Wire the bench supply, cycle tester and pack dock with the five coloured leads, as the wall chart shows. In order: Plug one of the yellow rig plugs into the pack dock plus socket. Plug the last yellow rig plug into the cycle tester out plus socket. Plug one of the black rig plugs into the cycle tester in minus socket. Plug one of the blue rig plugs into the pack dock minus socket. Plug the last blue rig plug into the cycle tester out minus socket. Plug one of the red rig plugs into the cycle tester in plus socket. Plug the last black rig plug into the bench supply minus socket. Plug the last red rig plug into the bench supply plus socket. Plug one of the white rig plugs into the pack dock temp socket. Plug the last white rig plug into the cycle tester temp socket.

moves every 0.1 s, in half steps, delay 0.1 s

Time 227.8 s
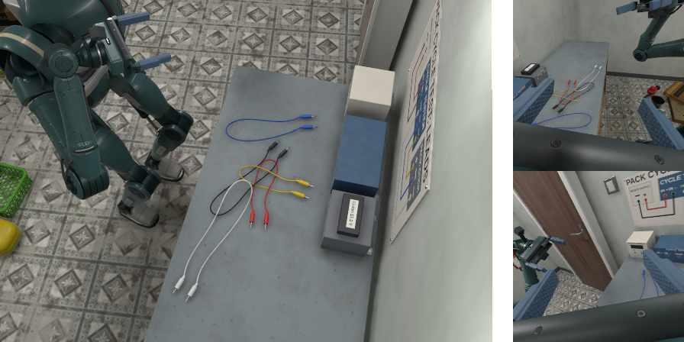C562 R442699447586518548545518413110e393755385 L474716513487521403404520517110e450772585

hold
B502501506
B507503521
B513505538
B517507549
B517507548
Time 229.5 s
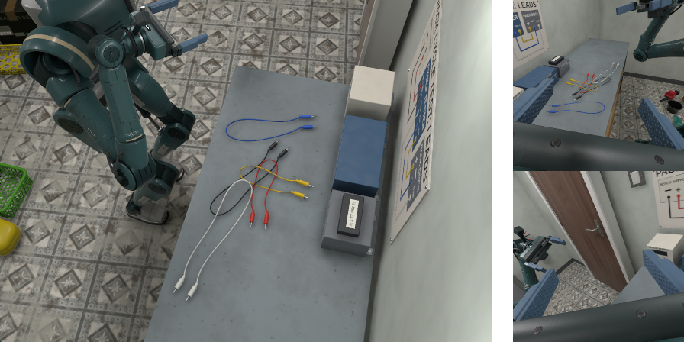C562 R460700459577519561559517421103e419757391 L480716531504521402402520501110e445772598

R555548455484512500460
R568562443480516500460
R575572435480518500460
R575580433481520504460
R571582433485520507466
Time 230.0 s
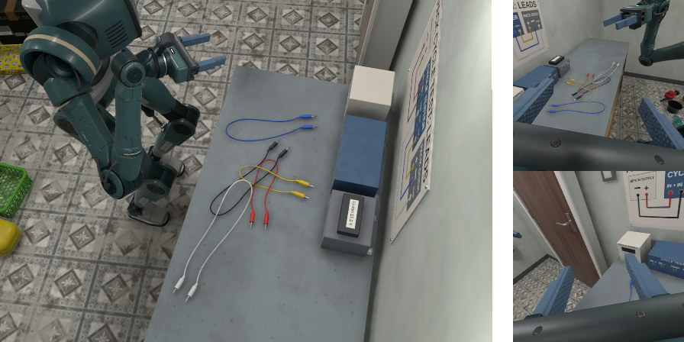C562 R475714447583526549549505413063e409765389 L480716531504521402402520501110e445772598

R565586432491522511500
R559590434493524513500e471530509
R549598435495526514500
R538606440496528516500
R526610440496530518500
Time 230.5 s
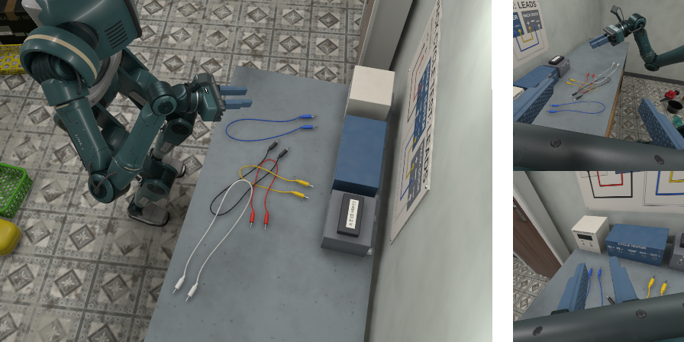C562 R492738429588539528530500405029e399772390 L480716531504521402402520501110e445772598

R522612442496530518500
R522612442498530518500
R524610440498530518500
R530608439498528518500
R536602439500526516500
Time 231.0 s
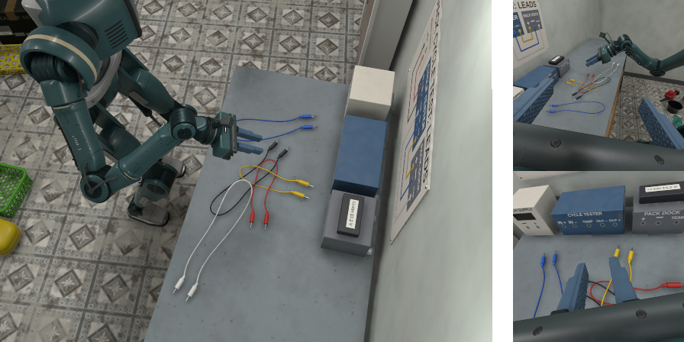C562 R499769413584554502503500400029e392779394 L480716531504521402402520501110e445772598

R538588444503524514500
R535572453501520512500
R526548466499514508500
R514528479500510504500
R507510491
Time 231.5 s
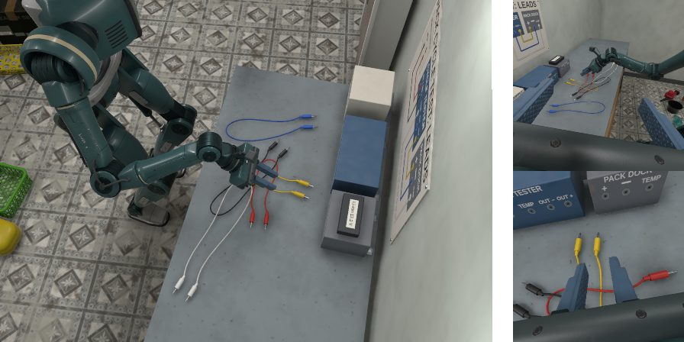C562 R509792399575564486482500402029e397782400 L480716531504521402402520501110e445772598

hold
hold
hold
hold
R508504501502502500500
R516510502502506500500
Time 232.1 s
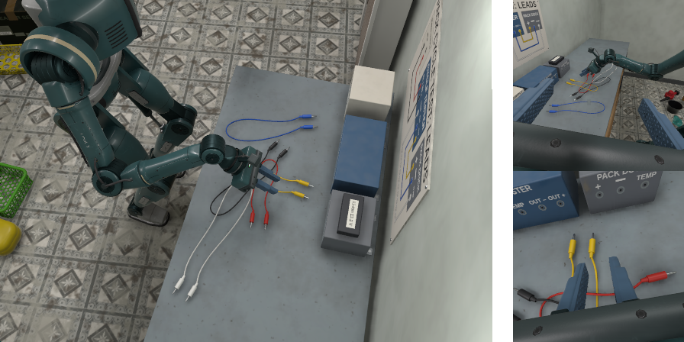C562 R510792398575564485481500402029e398782400 L480716531504521402402520501110e445772598

R532518501500512500500
R546524503500516500500e541472490
R554526504500520500500e549432451
R553530497500522500500e556418447
R539532494500516500500e545440470
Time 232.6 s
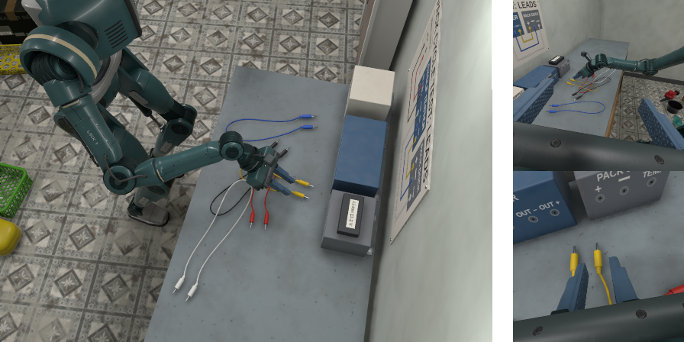C562 R522800399572565474466500406029e410771396 L480716531504521402402520501110e445772598

R523528494500508500500e529464487
R511524495500504500500e515482493
R506520497e506490497
R502512498
hold
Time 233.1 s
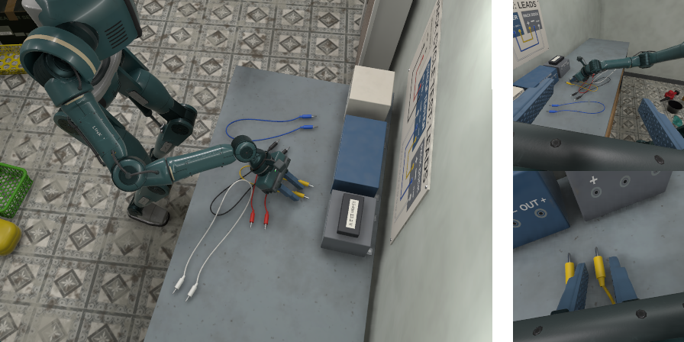C562 R526806398571565471461500408029e415766394 L480716531504521402402520501110e445772598

hold
R500500500500500500471
hold
hold
hold
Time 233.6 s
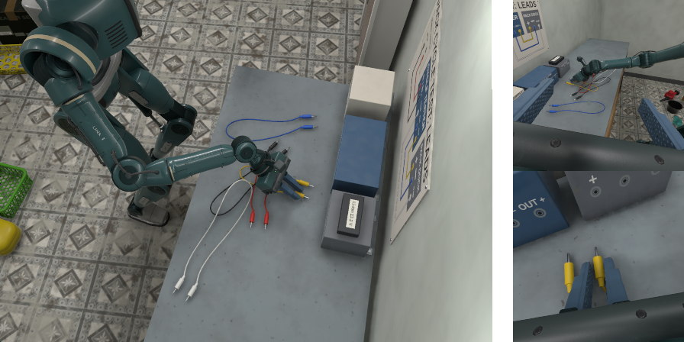C562 R526806398571565471461500408012e415766394 L480716531504521402402520501110e445772598

hold
hold
hold
hold
R500490500
R498478500
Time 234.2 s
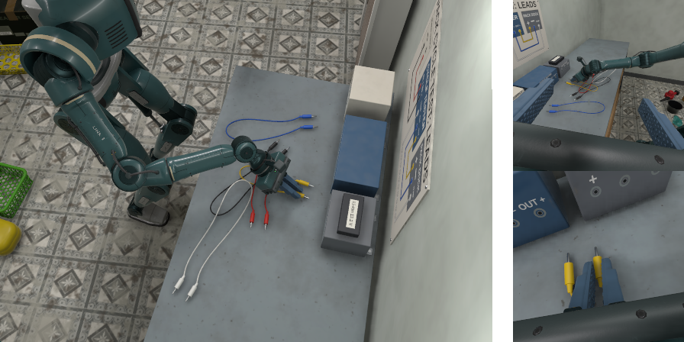C562 R526806398570565471461500408010e415766394 L480716531504521402402520501110e445772598

R495460493500498500500
R493450489500494500500
R488454483500488500500
R482468476500482500500
R493484473500480500500
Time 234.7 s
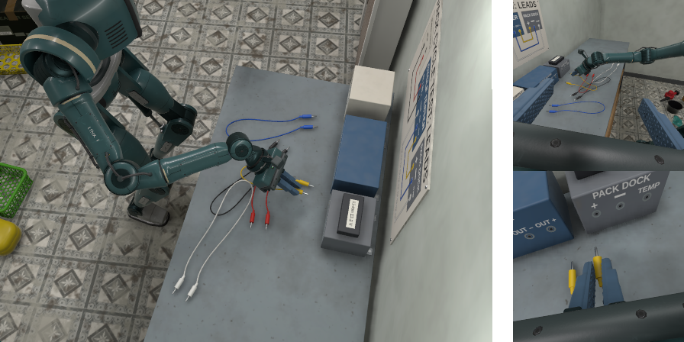C562 R524795395572565475468500405010e412762389 L480716531504521402402520501110e445772598

R510496477500484500500
R530506483500492500500
R539510488
R535510492
R525506495500500500500
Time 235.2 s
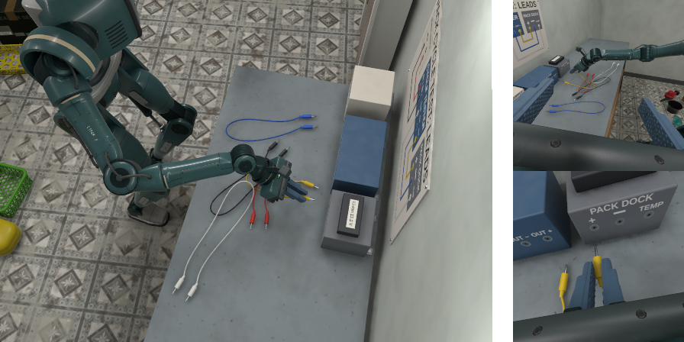C562 R530795390574564482477500403010e415759389 L480716531504521402402520501110e445772598

R512502497
hold
hold
R502500498
R507502495
R513502493
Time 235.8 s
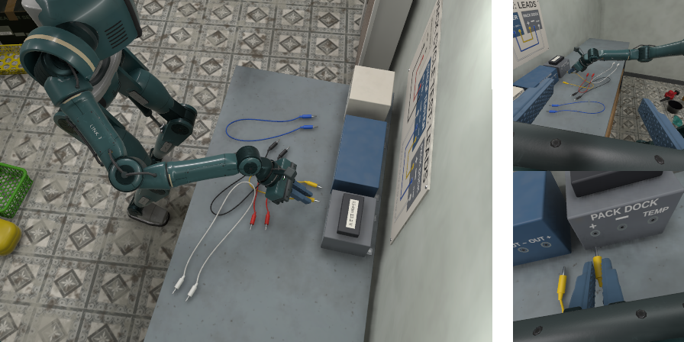C562 R532796389574564482477500403010e416759390 L480716531504521402402520501110e445772598

R517502494
R517500496
R517500496
R517500494
R515500495
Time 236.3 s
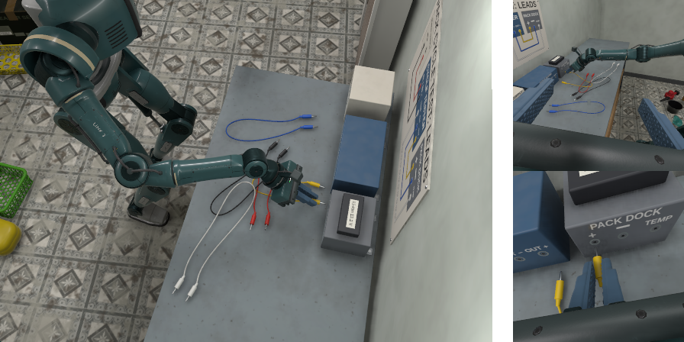C562 R536796388574564482477500403010e421757393 L480716531504521402402520501110e445772598

R512500497
R510500499
hold
hold
hold
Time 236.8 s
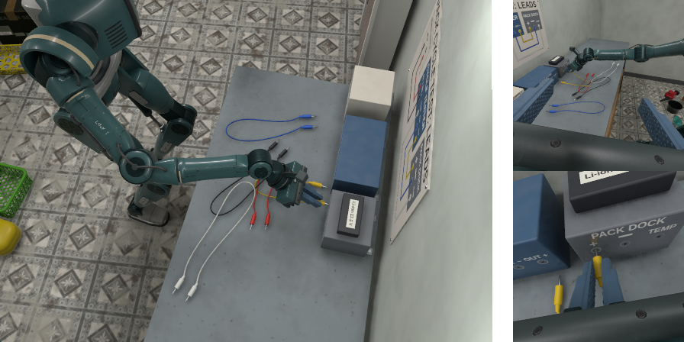C562 R539796387574564482476500403010e423757394 L480716531504521402402520501110e445772598

R506500499
R510500497
R517500496
R521500496
R519500496
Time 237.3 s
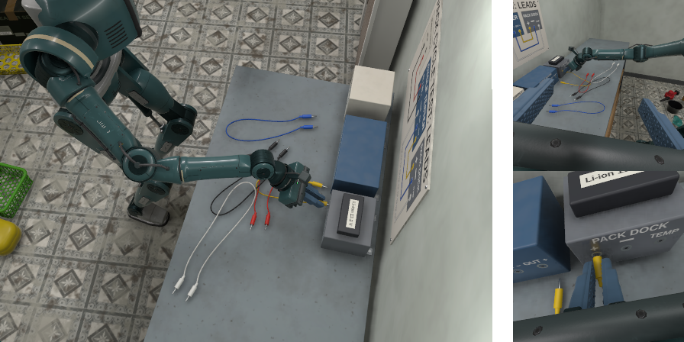C562 R540796387574565482476500403010e425756395 L480716531504521402402520501110e445772598

R521500496
hold
hold
hold
R508500499
R504500498
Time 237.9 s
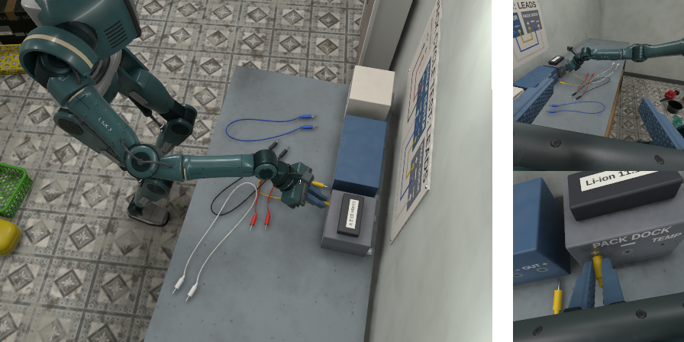C562 R542796386574565482476500403011e426755397 L480716531504521402402520501110e445772598

R502500500
R500500502
R498500502
hold
hold
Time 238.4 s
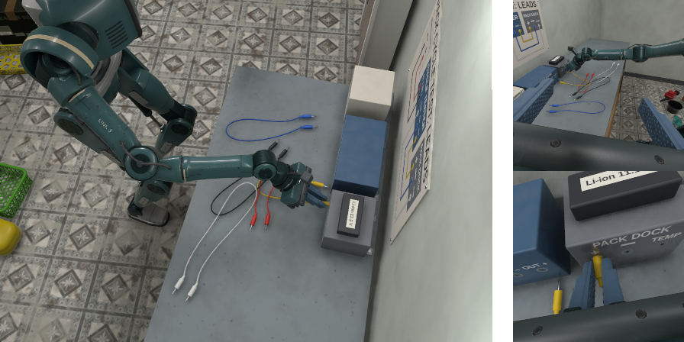C562 R542796386574564482476500403011e426756396 L480716531504521402402520501110e445772598

R498500502500498500514
hold
R498500500500500500500
hold
R500498500
R496492502
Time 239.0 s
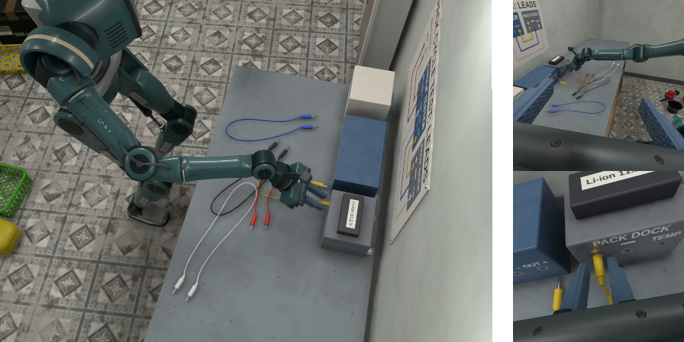C562 R541796386575564482477500403025e425756396 L480716531504521402402520501110e445772598

R488482503
R475470507
R465460512500502500504
R463466526500502498500
R466480541500504498500
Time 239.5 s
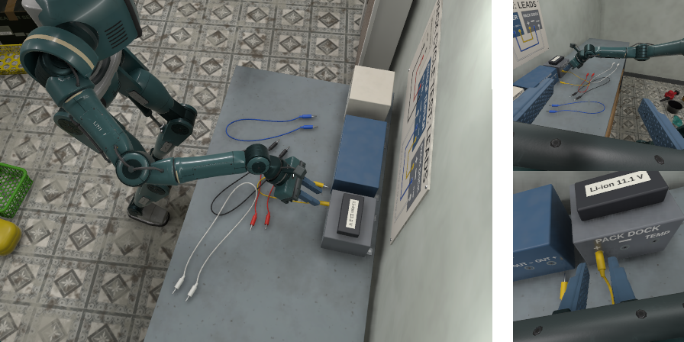C562 R536790388575564482476500403029e420756391 L480716531503521402402520501110e445772598

R468500557498506498500
R473516570498508496500
R478524572498508496500
R482522560498506496500
R488516543500504498500e501510508
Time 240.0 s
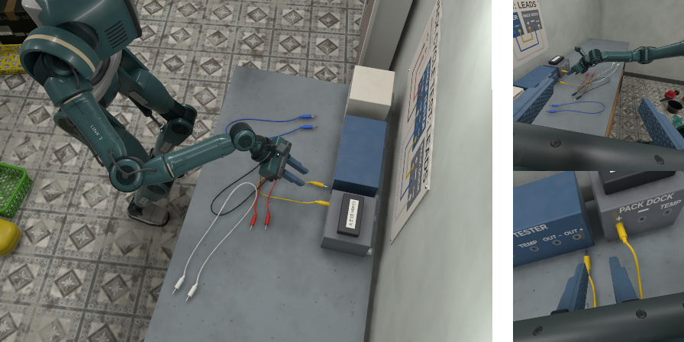C562 R528790404575561477471500404029e416762391 L480716531503521402402520501110e445772598

R491510525500504500500e504496500
hold
R500500504500500500500
hold
R500500500
hold
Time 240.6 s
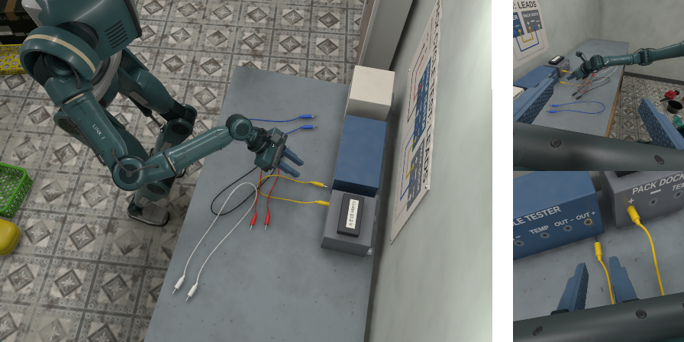C562 R526792411575561475468500405029e416763393 L480716531504521402402520501110e445772598

R506504497
R515512495
R529520493
R541528490
R548532487
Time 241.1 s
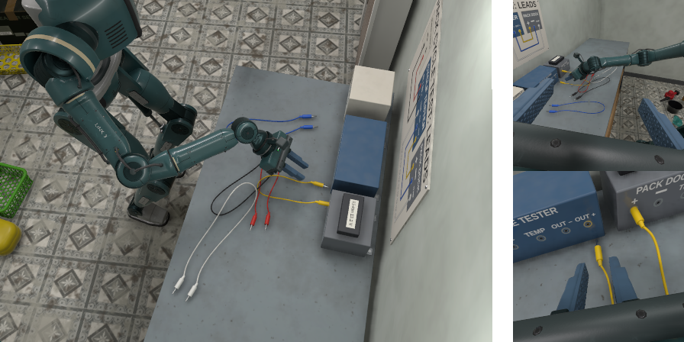C562 R532796409575561475468500405029e420763396 L480716531504521402402520501110e445772598

R545534489
R533530491
R521528494e518496516
R513524495e511494507
R506518497e508496505
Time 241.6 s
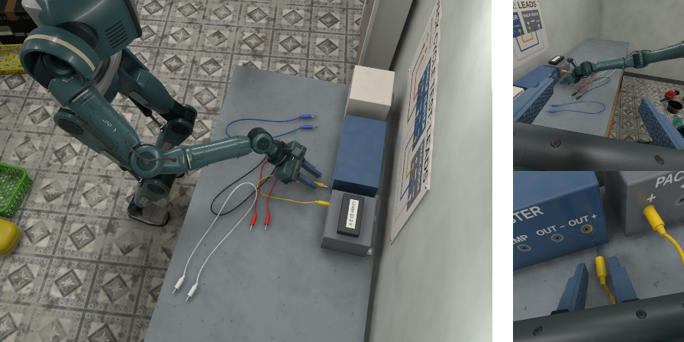C562 R540804407575561475468500405029e426763402 L480716531504521402402520501110e445772598

R502510500
R500502500
hold
R500502500500502500471
hold
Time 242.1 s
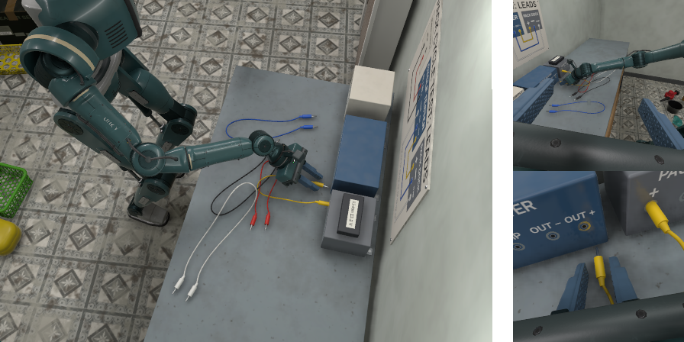C562 R540806406576561475468500405028e426762402 L480716531504521402402520501110e445772598

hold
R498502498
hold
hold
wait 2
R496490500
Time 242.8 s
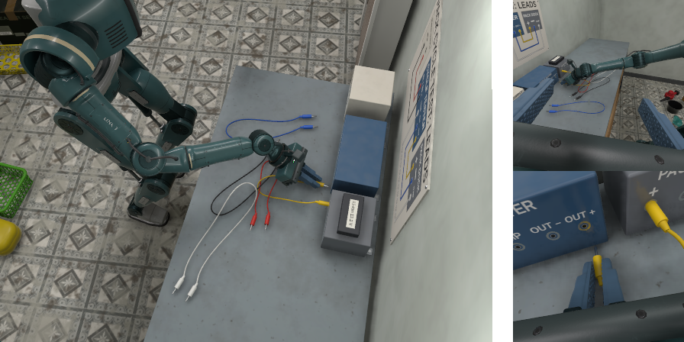C562 R540806406575560474468500405011e427763403 L480716531504521402402520501110e445772598

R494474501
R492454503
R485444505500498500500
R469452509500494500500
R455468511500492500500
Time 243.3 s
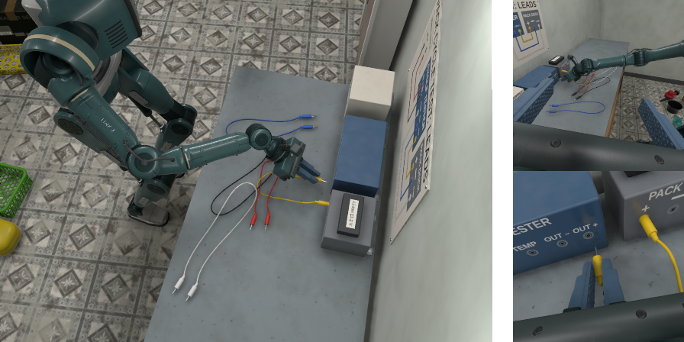C562 R537796407576560475469500405011e423760397 L480716531503521402402520501110e445772598

R448484515500490500500
R450494515500490500500
R471502507500492500500
R500508500
R527512495
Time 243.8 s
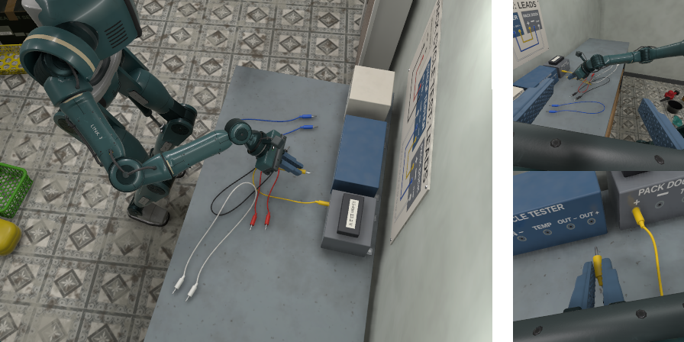C562 R526793410577560481476500403011e415761390 L480716531503521402402520501110e445772598

R543512492
R541510490
R531508493
R517504496
hold
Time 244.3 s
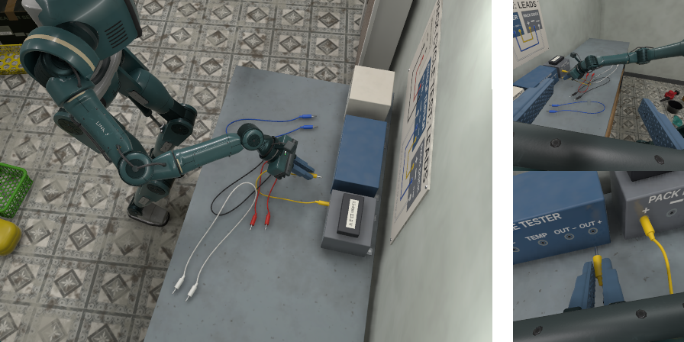C562 R535796408577561481476500403011e421760395 L480716531504521402402520501110e445772598

hold
hold
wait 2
R502500498
R508500499502498502500
R514500497
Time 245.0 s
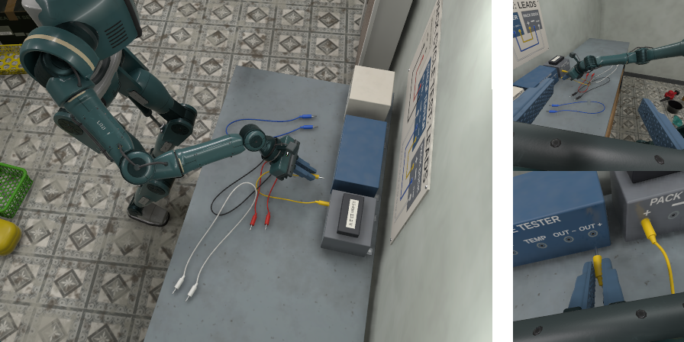C562 R536796408577561481477500403011e422760395 L480716531504521402402520501110e445772598

R517498496
R517498496
R517500496
R517502496
R516500498
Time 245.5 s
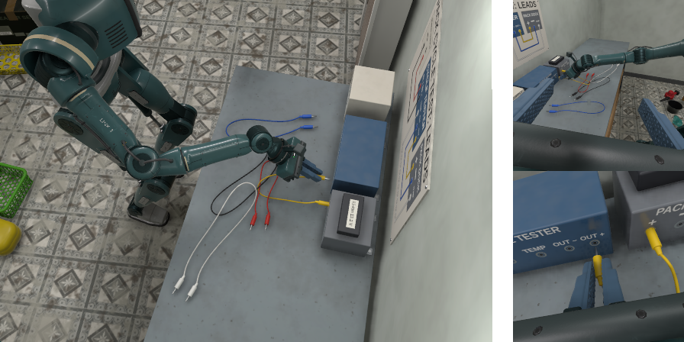C562 R541796406577561482477500403011e426758398 L480716531504521402402520501110e445772598

R512498499
R508500497
R506500499
hold
hold
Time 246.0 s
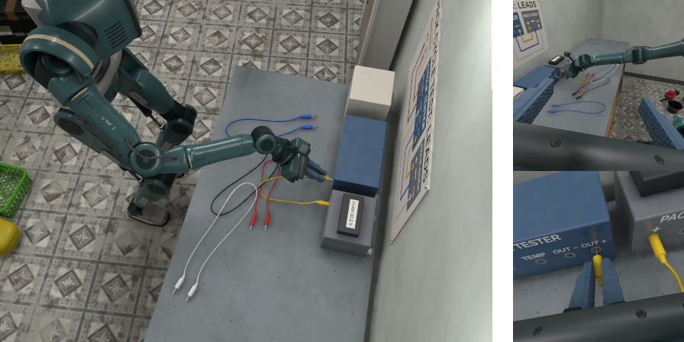C562 R543796406577561482477500403011e427758400 L480716531504521402402520501110e445772598

hold
R506500499
R510500497
R517500496
R521500496
R517500496
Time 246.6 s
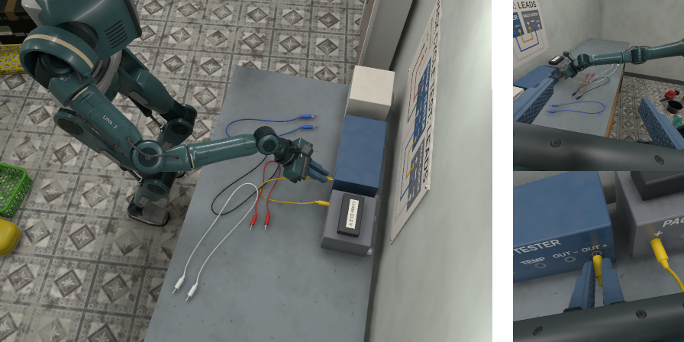C562 R545796406577562482477500403011e429757401 L480716531504521402402520501110e445772598

R519500496
hold
hold
R506500499
R504500498
R500500500
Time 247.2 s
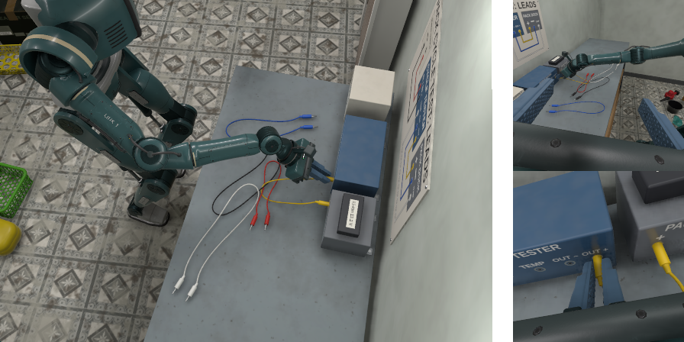C562 R546796405576562482477500403011e430756402 L480716531504521402402520501110e445772598

R498500502
hold
hold
R498498502500500500514
Re499494494
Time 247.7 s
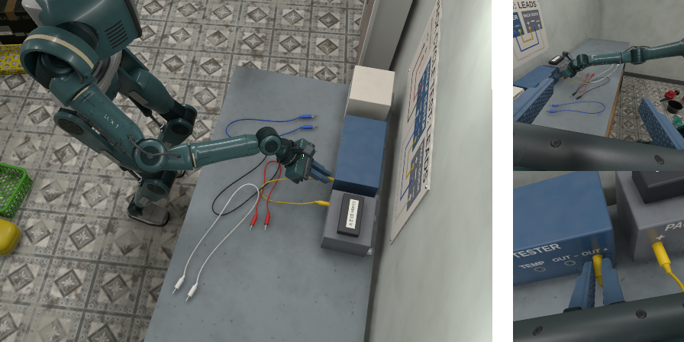C562 R546796405577561482477500403011e430757402 L480716531504521402402520501110e445772598

hold
hold
hold
R492490501
R484478502
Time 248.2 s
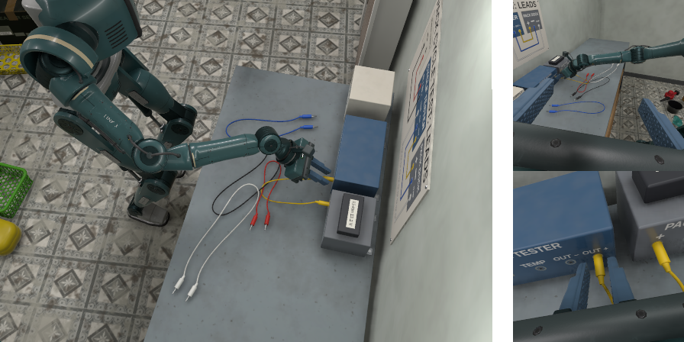C562 R545796406577561482477500403025e430756401 L480716531504521402402520501110e445772598

R469464507500496500500
R457454512500488500503
R452464513500474500500
R456484514500460502500
R460500514500450504500
